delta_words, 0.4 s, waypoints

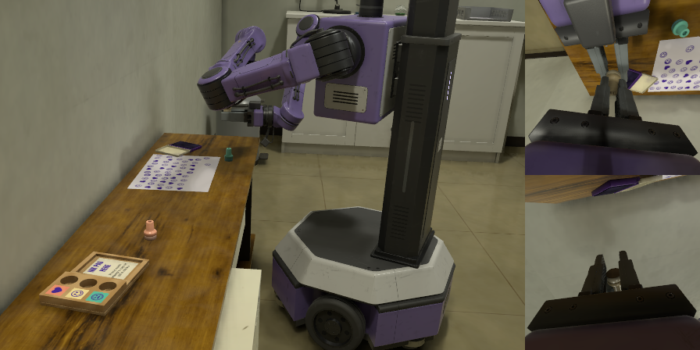R -108 392 1659, -100 1 0, 0 1 -100, 24. L -99 349 1658, -32 94 12, -35 0 -94, 15. Base. Camera 502, 1 34 94, 100 -3 0

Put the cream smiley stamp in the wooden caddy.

R up 4 near 1 tipaway 0 close 23 L up 1 near 1 tipaway 0 close 15 B500500500
